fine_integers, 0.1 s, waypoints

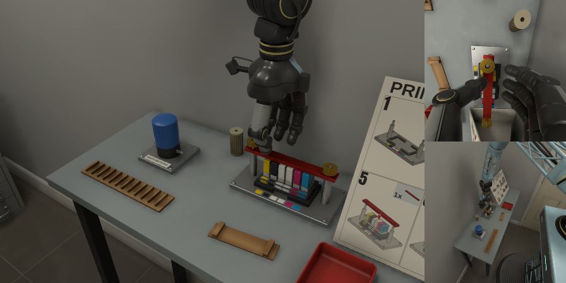R 579 -396 113, 1 0 -100, 99 -14 1, 28, tips 0 -27 175, 30 25 178, 0 25 178, -30 25 178. Camera -22 -605 536, 71 42 -56, 47 -88 -6
57867,-39612,11314,23676,20622,99,2831,0,-2669,17548,3034,2532,17799,0,2493,17779,-3034,2511,17801

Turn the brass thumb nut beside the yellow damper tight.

58708,-33262,11317,23663,20509,11,2844,0,-2674,17568,3034,2471,17761,0,2438,17766,-3034,2450,17820
